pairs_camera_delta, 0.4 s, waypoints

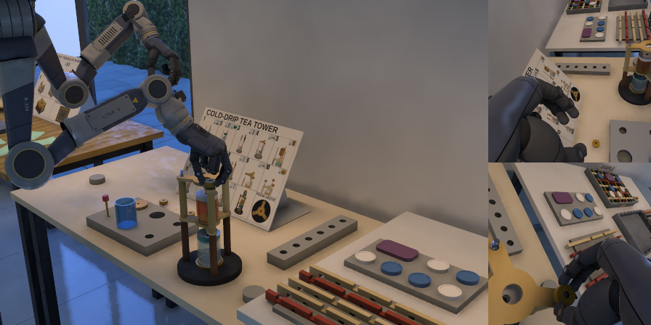R -76 39 1352, 2 93 36, 99 4 -16, 20, tips 15 28 124, 24 62 125, 6 63 125, -10 43 56, -22 42 51. L -240 -232 1724, -10 99 -7, -96 -8 26, 32, tips 15 -24 124, 24 -70 125, 6 -70 125, -10 -40 66, -21 -39 60. Base. Camera 772, -2 -94 -35

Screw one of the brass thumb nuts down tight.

R: position x=+1 y=+1 z=-2 rotation rx=+0.3 ry=+43.0 rz=+16.0 grip=-15 thumb thumb_x=+1 thumb_y=+14 thumb_z=-4 index index_x=-1 index_y=-4 index_z=-1 middle middle_x=+1 middle_y=-5 middle_z=-1 ring ring_x=-1 ring_y=+0 ring_z=+0 little little_x=+0 little_y=+0 little_z=+0 | L: position x=+0 y=+1 z=+0 rotation rx=+0.0 ry=+0.0 rz=+0.0 grip=+1 index index_x=+0 index_y=-1 index_z=+0 middle middle_x=+0 middle_y=+1 middle_z=+0 ring ring_x=+0 ring_y=+0 ring_z=-1 little little_x=+0 little_y=+0 little_z=+0 | base forward=+0 left=+0 turn_left=+0.0
